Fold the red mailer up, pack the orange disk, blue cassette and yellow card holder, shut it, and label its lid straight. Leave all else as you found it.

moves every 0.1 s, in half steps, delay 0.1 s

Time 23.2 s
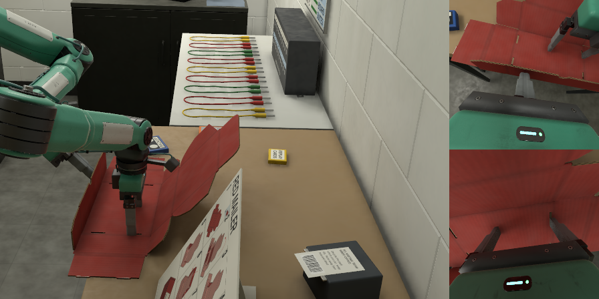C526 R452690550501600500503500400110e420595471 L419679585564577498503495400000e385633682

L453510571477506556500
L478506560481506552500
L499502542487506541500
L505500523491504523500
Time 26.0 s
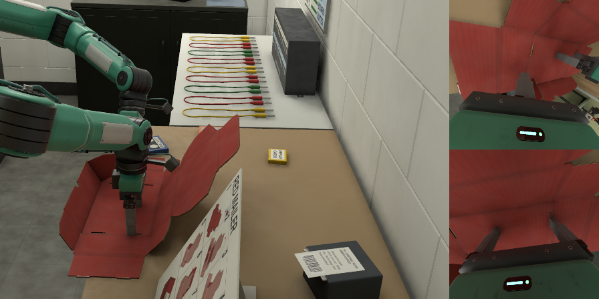C526 R452690550501600500503500400110e420595471 L447680604500582443500443418000e379619697

L591516562480500502500e515518478
L594516552482500500500e531522462
L601514529488500499500
L601510498
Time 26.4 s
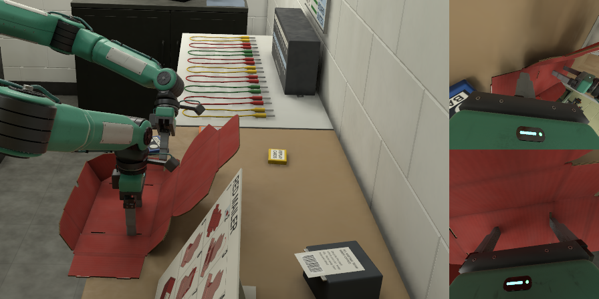C526 R452690550501600500503500400110e420595471 L469684615499573432500432427000e385624689

L562506457
L517498432
L470482446e497496506
L441466472e475484541
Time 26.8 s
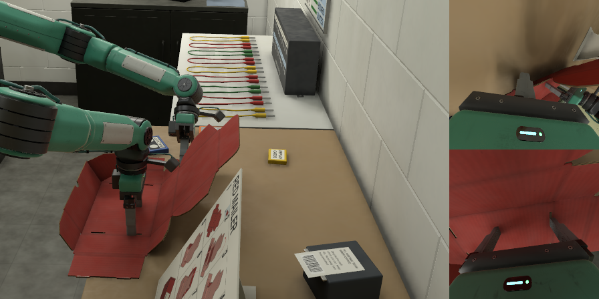C526 R452690550501600500503500400110e420595471 L474683605499573432500432427000e391624681

L432462477504498497500
L438466462511494493500
L457474442516488486500
L474484430519484478500
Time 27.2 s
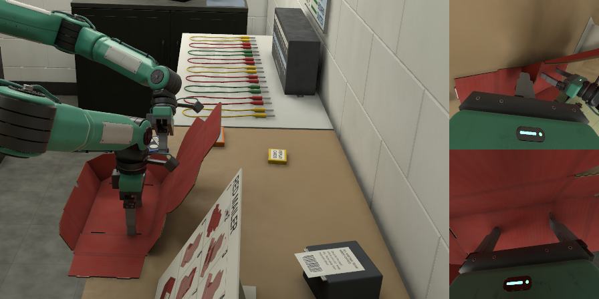C526 R452690550501600500503500400110e420595471 L462676597508578438500438422000e387619690

L495500423521482474500
L515512425519482474500
L528520439512488481500e538506450
L529522457505494491500
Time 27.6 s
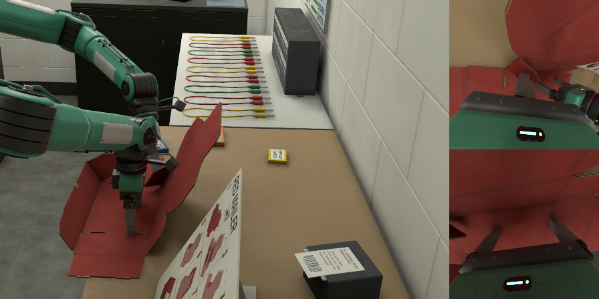C526 R452690550501600500503500400110e420595471 L464678582529582451500449414000e393619683

L505504495500500500500
L476482529495504507500
L464474562488508515500
L460482576484512518500
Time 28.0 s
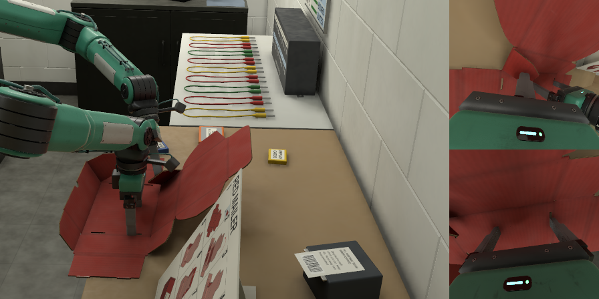C526 R452690550501600500503500400110e420595471 L461676587524582447500446416000e390617687

L445492582485506508500
L429502584489496495500
L421510587493492489500e401482582
L421516585495492489500
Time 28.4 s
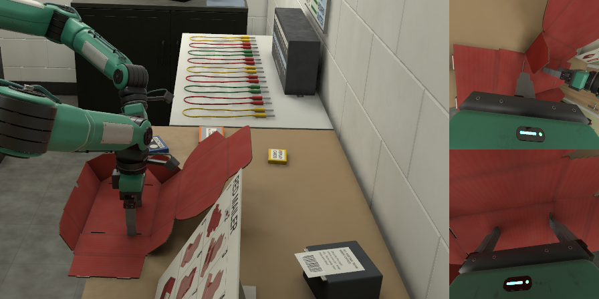C526 R452690550501600500503500400110e420595471 L447676606525577441500439421000e371615705

L425522581495492489500
L427526586493490489500
L429528584493490491500
L432528580495492491500
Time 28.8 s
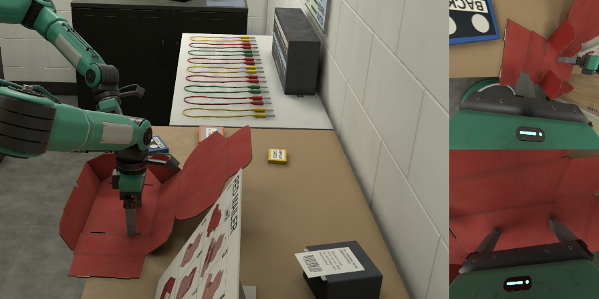C526 R452690550501600500503500400110e420595471 L431682625535572440500435424000e348609717

L443522568497494492500
L458516549499496494500
L477510525
hold
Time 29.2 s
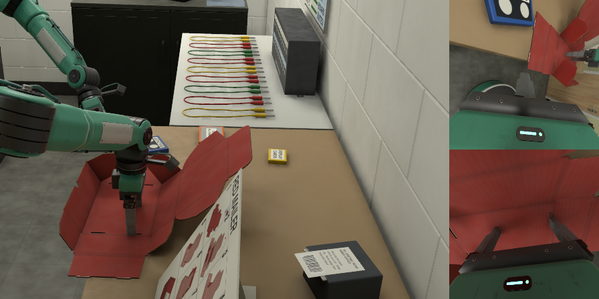C526 R452690550501600500503500400110e420596471 L421686636541569440500434425000e337603721

hold
hold
hold
hold
L499526494500498500500
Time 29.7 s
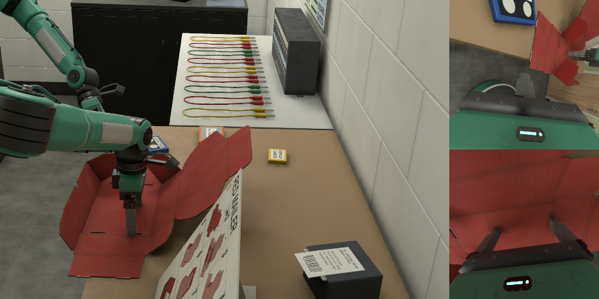C526 R452690550501600500503500400110e420595471 L422686636540569440500434425000e337603721

L501552488
L513556475
L525544465e543540479
L531518462e543530481
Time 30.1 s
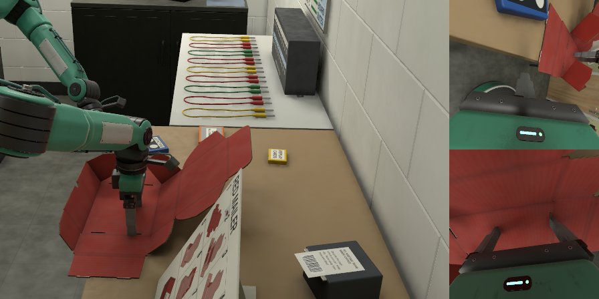C526 R452690550501600500503500400110e420595471 L424697632541569440500434425000e343611718

L530492465e532518486
L517468476
L510446487
L512430487
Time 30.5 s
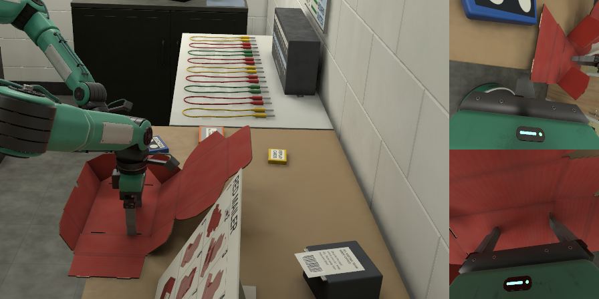C526 R452690550501600500503500400110e420595471 L429691627541569440501434425000e346611717

L519422480
L522422472
L523422465
L520428452
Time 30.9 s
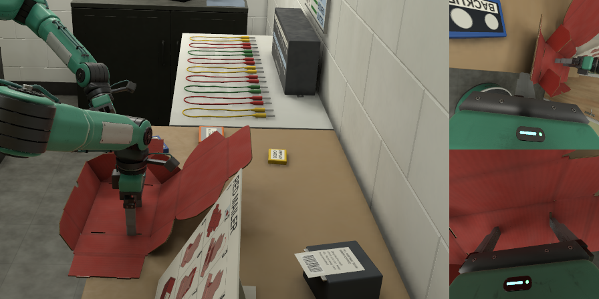C526 R452690550501600500503500400110e420595471 L433674621541569440500434425000e348608717

L517436444
L517448432e551512478
L514464423
L512476417
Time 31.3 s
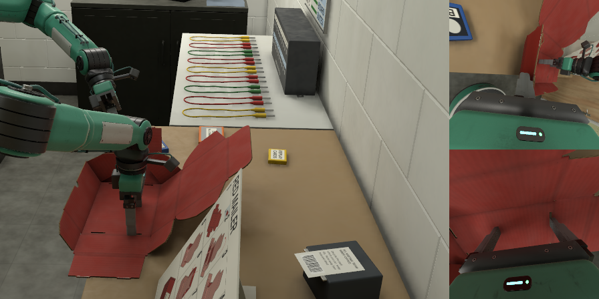C526 R452690550501600500503500400110e420596471 L437663608541569440501434425000e358610713

L511486415
L508498420
L503506428
L500510434
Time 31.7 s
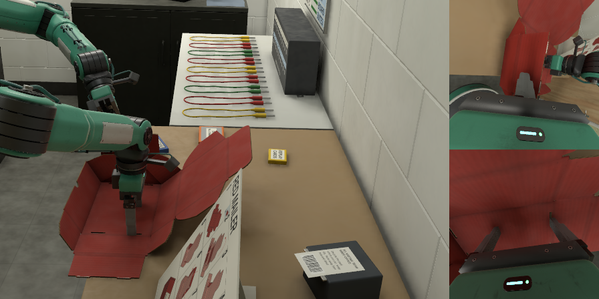C526 R452690550501600500503500400110e420595471 L439662590541569440501434425000e370619704

L500510448e534524466
L499496492
L499480540
L497480572
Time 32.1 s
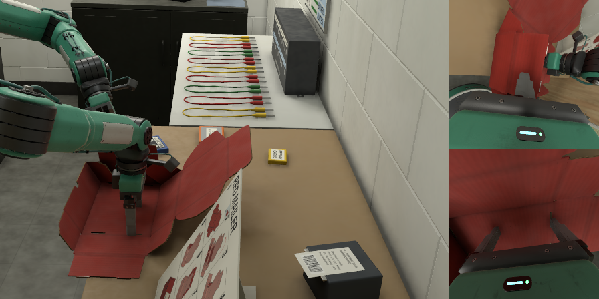C526 R452690550501600500503500400110e420595471 L439661589541569440501434425000e371619703

L498486584
L499486587
L502478579502500500511
L508464547511502505500
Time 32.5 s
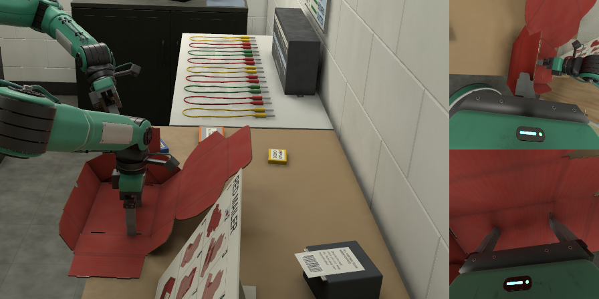C526 R452690550501600500503500400110e420596471 L438657607541569440500434425010e359609713

L515458512524506515525e544470487
L524478467541508523500e610484445
L532502437555510531527e655492402
L537510426560512534500e667486371
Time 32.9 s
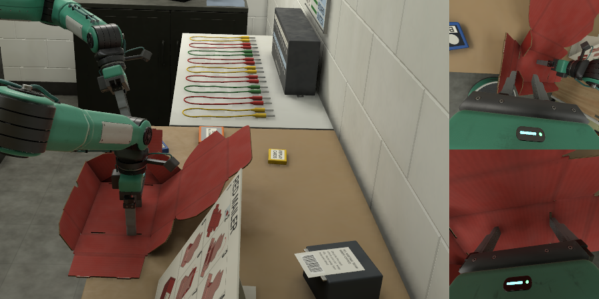C526 R452690550501600500503500400110e420596471 L443653603524589461504458409056e380605702

L535506428559512531519e651474357
L528502439551512528500
L522500452541510523500
L511500475525504511500
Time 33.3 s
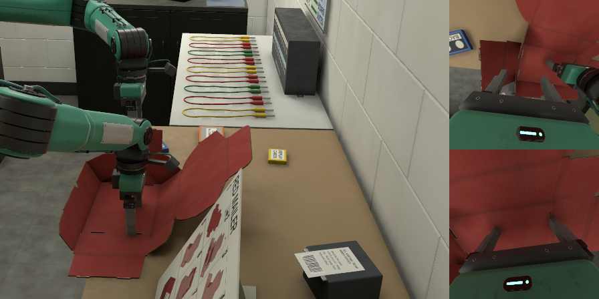C526 R452690550501600500503500400110e420595471 L450654589501600496501496400075e406600674

L503500492
L498500502500500500500
hold
R492518497500498502474 L500504498
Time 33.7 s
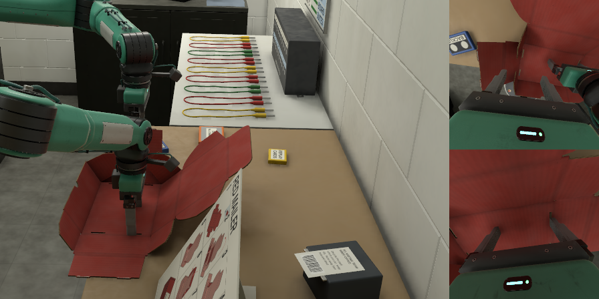C526 R452690550501600500503500400110e420595471 L450654588500600500501500400075e407599671

R493498493 L502524486
R492478487502498500460 L499548474
R493462473514500498469 L499570462
R489458456528502499460 L496582453e512540453
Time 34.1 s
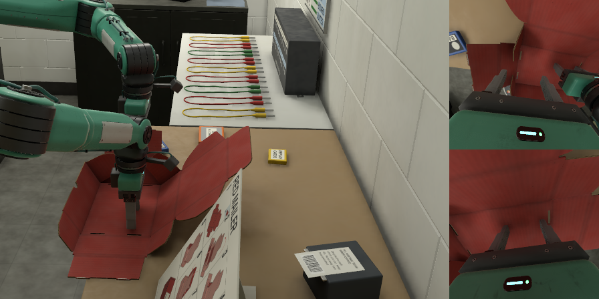C526 R451686547500600505503505400054e418593465 L451664583499600499501499400075e409604666

R487466442538502501469 L496586447e510540449
R486472438542502501467 L500582448
R487476442540504501500 L502576454
R490480452534504500500 L502564464
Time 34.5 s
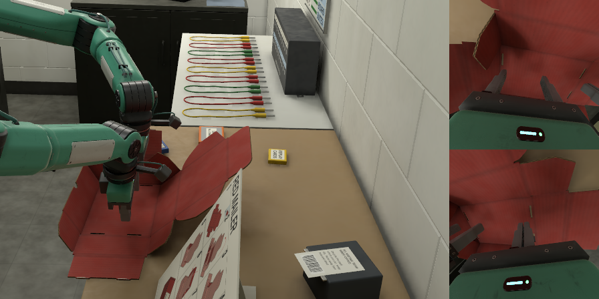C526 R449679534500594534501534406000e404595440 L451682572499600500501500400075e410613655

R493486475520502500500 L500550480
R499496494508500501500 L499536496
R515506506510498499500 L497518522
R534514504518498500500 L495510544
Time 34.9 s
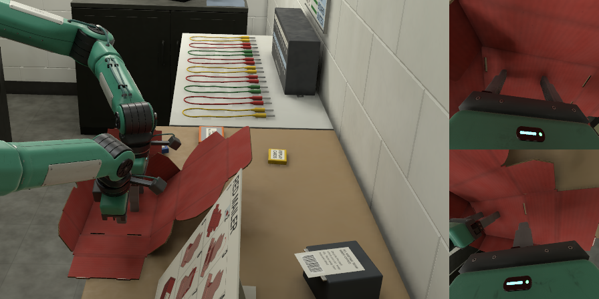C526 R449678531500589545501545411000e399598434 L451689570500600499501499400075e410617653

R552522504528498501500 L493510558502498500500e487496543
R562524506534496500500 L492510564e484494548
R556520505530496500500 L489510569e479498552
R542512505522498499500 L487510569502498502500e478500550
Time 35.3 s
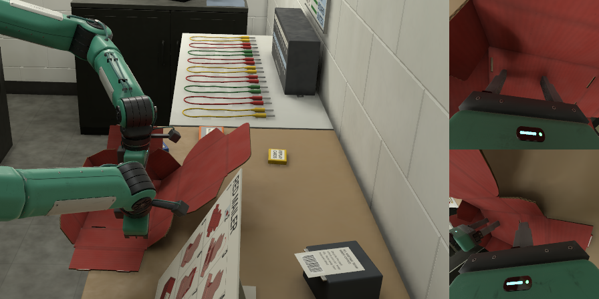C526 R462683531498577564502564423000e398609437 L450689581500600499501499400075e407616663

R522506505512500499500 L489510569502496502500e478498548
L490510567e478498544
L488510563502498500500e477500541
L491512555e479498536
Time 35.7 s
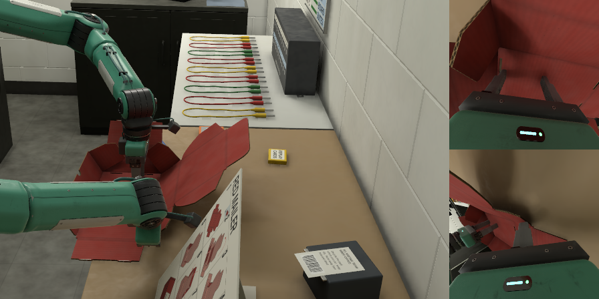C526 R465684531498573568502568427000e397612438 L449689594501600499503499400076e402615673

L491518537
L496522518
L495524511
hold
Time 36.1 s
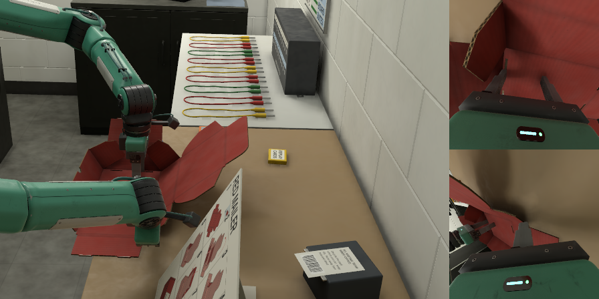C526 R464684531498573568502568427000e398612438 L449689597501600500503500400075e400614675

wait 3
R500498504
hold
R500498504
hold
hold
R527500497500502500500
R551504496500504500500
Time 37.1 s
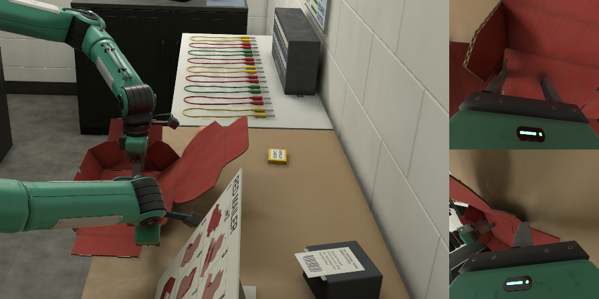C526 R465684531498573568502568427000e398613439 L449689597501600500503500400075e401614676

R545506524500504500500
R526500552500504500500
R488484549e514488514
R454468533
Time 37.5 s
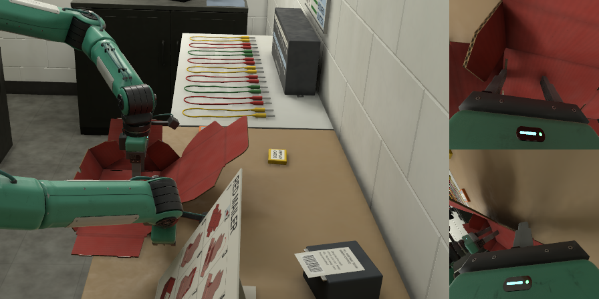C526 R473684537500573568500568427000e403613445 L449689597500600500503500400075e401614675

R441458533494504497500
R446458544489506495500
R464466560484512486500
R481478572478516479500
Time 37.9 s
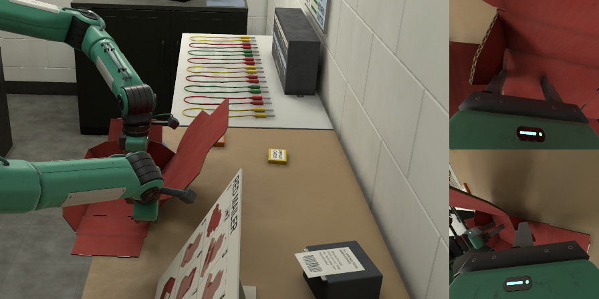C526 R462676545505577564500564423000e404603442 L449689597501600500503500400075e400614676

R496496578479518473500
R513514576481518473500
R524526563486514480500
R527528542
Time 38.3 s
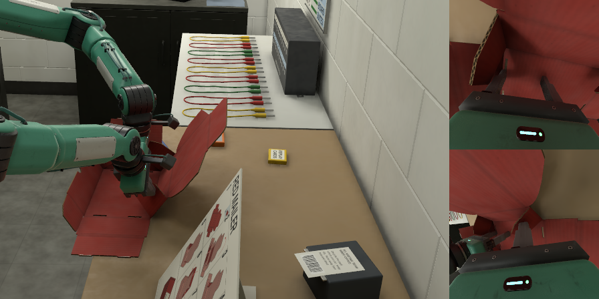C526 R462676561528582550500552414000e413597456 L449689597501600500503500400075e401614675

R505506505500502500500
R480478469505496507500
R469470442510490517500
R463478425511486524500
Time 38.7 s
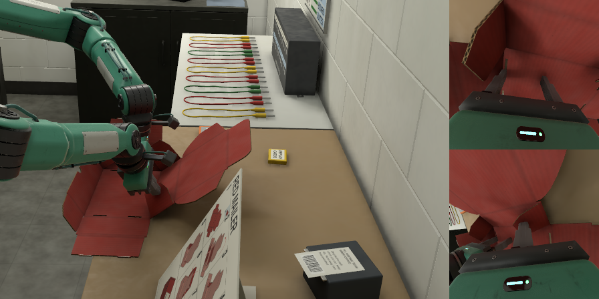C526 R461676560526582551500553415000e411595451 L449689597501600500503499400075e401614675

R446492417498488520500e462480435
R422504414482490516500e465470443
R409510418477494507500e464470449
R409514422476500499500
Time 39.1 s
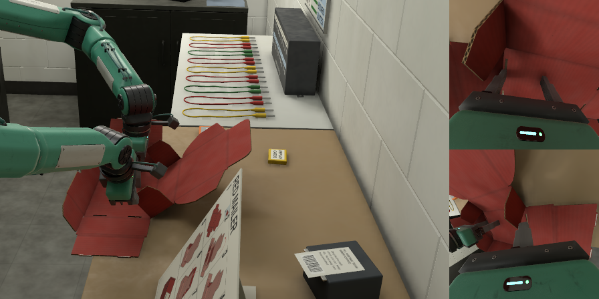C526 R448675541511587548500548413000e402590437 L449689597501600500503499400075e400614675

R404514432474502495500
R402514447477504493500
R401514470479504491500
R400512492481504490500
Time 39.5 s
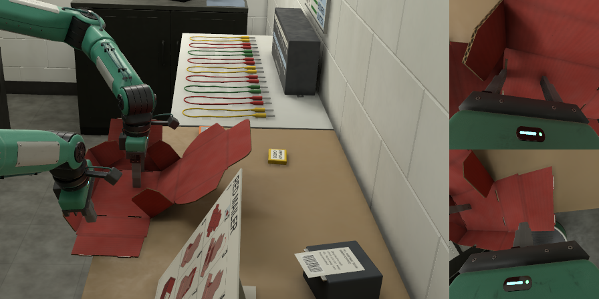C526 R427678527516593532500533406000e394589428 L449689597501600500503500400075e400614675

R408510509483504490500e509526511
R417508522485502490500e525530529
R458504549491502495500e546526552
R507500571496502498500e558518570
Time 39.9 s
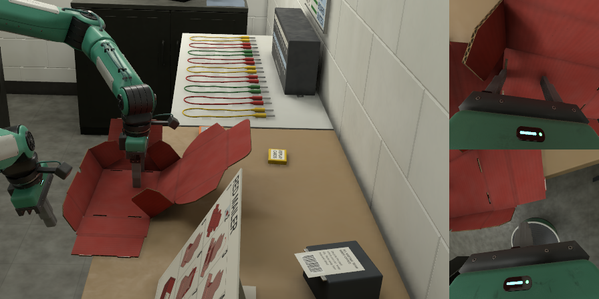C526 R408680529524595521500522402000e399595434 L449689597501600500503500400075e401614676

R545502558503502492500e538512551
R568502533512502487500e507506509
R574500521520498504500
R573500529525492523500
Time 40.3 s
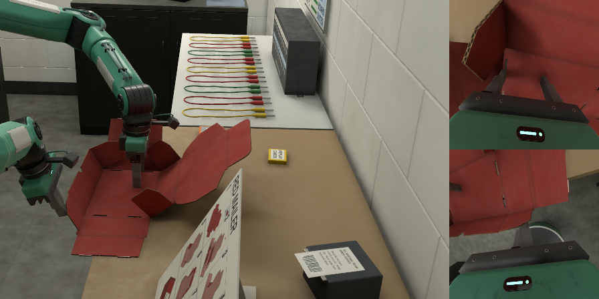C526 R418680540529592525500527404000e403595439 L449689597501600500503500400075e401614675

R564498552524488533500
R545496572520486533500
R516496585511490524500
R488498583504494513500e538508565
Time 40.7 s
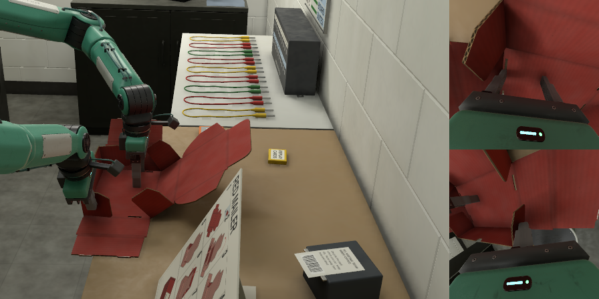C526 R430680552504591542500542409000e410593448 L449689597500600500503500400075e400614675

R465498568
R460498545
R489500507
R528500471
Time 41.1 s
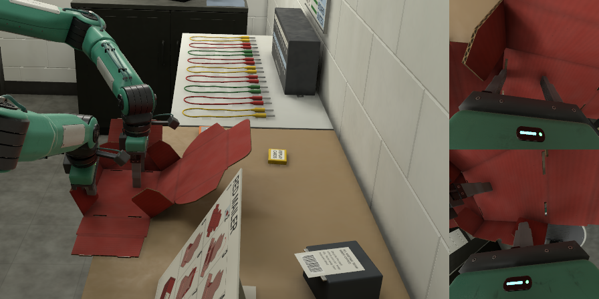C526 R424680564500591543500543409000e414594455 L449689597501600500503499400075e401614675

R536500438501504494500
R522500416502508486500
R498498403505514474500
R477498394510518465500
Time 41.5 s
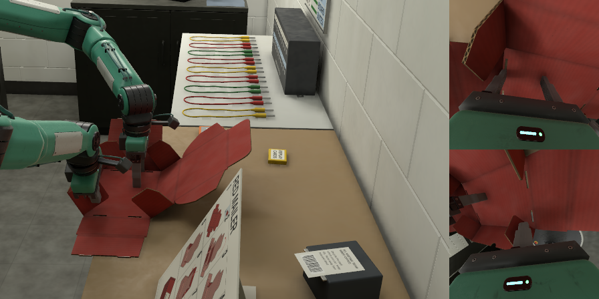C526 R430680549509590544499544410000e404593439 L449689597500600499503499400075e401614675

R467504395518516468500
R467514395521514478500
R467520393520510484500
R468520399520508486500
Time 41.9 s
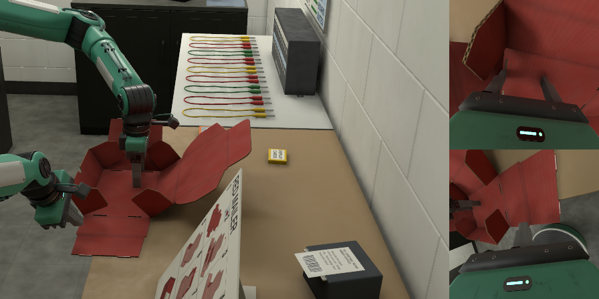C526 R423682525532579552499556417000e375599414 L449689598501600499503499400075e400614676

R474516418518508488500
R479512439513506492500
R490506469506502497500
hold
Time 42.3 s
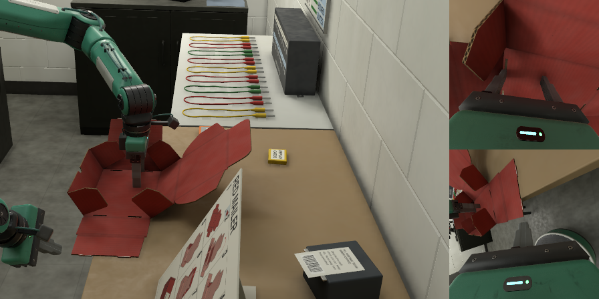C526 R417685508541569559500565424000e357598406 L449689598501600500503499400075e400614676

R502502502500500500500
hold
hold
R503526504e501528506
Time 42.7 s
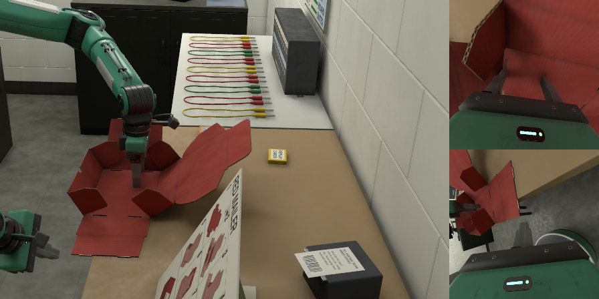C526 R418685508541569560500566425000e357598406 L449689598501600500503500400075e401614676

R509552509e504552513
R520558521e516562520 L495524509
R532546534e525560525
R535524541
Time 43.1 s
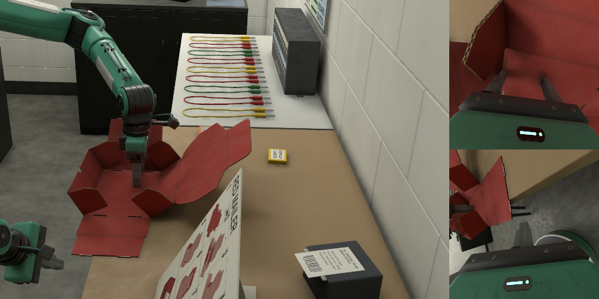C526 R421695511541569560500566425000e360610410 L449689598501600500503500400075e400614676

R534500538
R523470525
R510448513
R511430511
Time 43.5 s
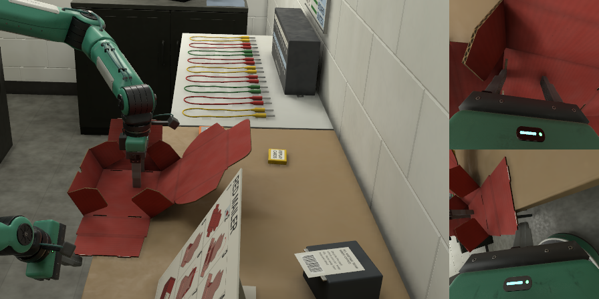C526 R427693517541569560500566424000e365611412 L449689598500600500503500400075e400614675

R518422518
R523418529
R524422537
R522426547
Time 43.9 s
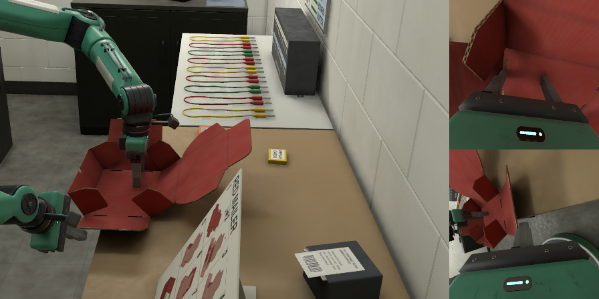C526 R431677521541569560500565424000e369605412 L449689598501600500503500400075e400614675

R519434557e544492522
R515446570e554504533
R510460580e559514542
R508474584e562522550
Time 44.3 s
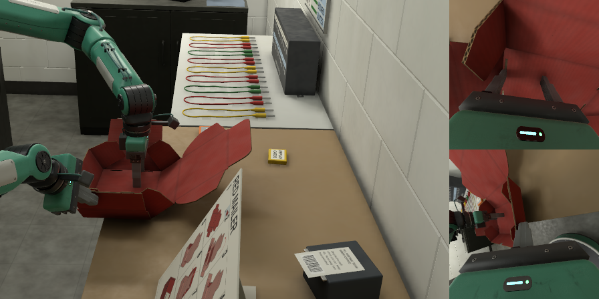C526 R434664534541569560500565424000e380605419 L449689598501600500503500400075e400614675

R509486586e562528554
R506500581e555534557
R503506577e549534559
R500510568e540532553
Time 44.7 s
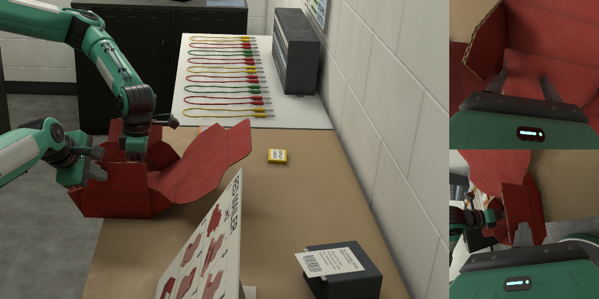C526 R436661552541569560500566424000e392612432 L449689598500600500503500400075e401614675

R500510552e529524542
R499496512
R498484468
R500482436
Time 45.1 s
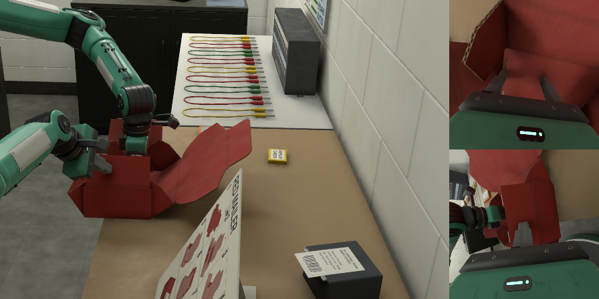C526 R436662558541569560500565424000e393612433 L449689598500600500503500400075e401614675

R499486423
R500488419
R499486423
R504466438498500502500e463446459
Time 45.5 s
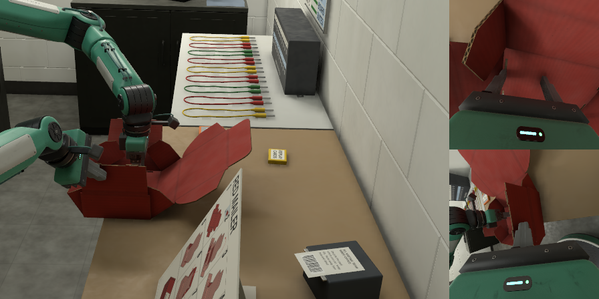C526 R436659541541569560500566424000e381604420 L449689598501600500503500400075e400614676

R509450457491498507515e489440478
R527468497475492521500
R542494531460488533524
R550508551453486540500
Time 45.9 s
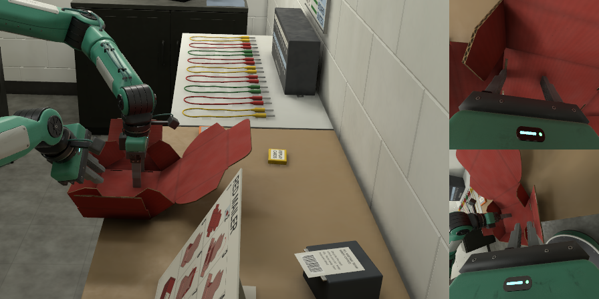C526 R440652534531580552497555417025e391593425 L449689598501600500503500400075e400614676

R548508550451486540514
R544504548451484540500
R543504546453486538508
R539502541460488533500
